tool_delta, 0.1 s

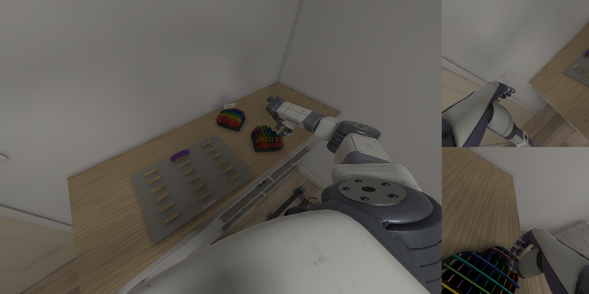R 343 604 605, -6 100 0, 99 6 15, 15, tips 15 35 124, 21 66 125, 4 66 125, -10 41 67, -21 38 63. L -596 198 -29, 0 100 0, 44 0 -90, 96, tips 15 12 123, 21 -106 124, 4 -106 125, -13 -107 122, -28 -104 102. Base. Head -26 50. Camera 687, 0 77 64, 100 0 0

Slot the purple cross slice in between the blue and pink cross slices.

R498478485500499490499t500500500i500500499m500500500r499499500l500500500 L500500500 B500500500 E500500
